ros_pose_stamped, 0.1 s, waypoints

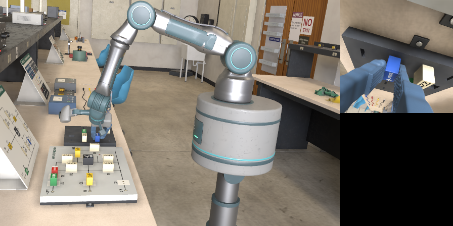R 582 -194 48, 7 -62 -78, 99 11 0, 18. Base. Camera 498 1468 597, -14 -96 -24, -99 12 9
pose: {position: {x: 0.5821, y: -0.1936, z: 0.0482}, orientation: {x: 0.630, y: 0.701, z: -0.222, w: 0.249}}
gripper: {position: 0.0185}
base: {forward: 0.0000, left: 0.0000, turn_left: 0.000}

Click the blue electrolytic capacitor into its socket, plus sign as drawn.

pose: {position: {x: 0.5821, y: -0.1936, z: 0.0682}, orientation: {x: 0.631, y: 0.702, z: -0.222, w: 0.244}}
gripper: {position: 0.0000}
base: {forward: 0.0002, left: 0.0006, turn_left: 0.000}
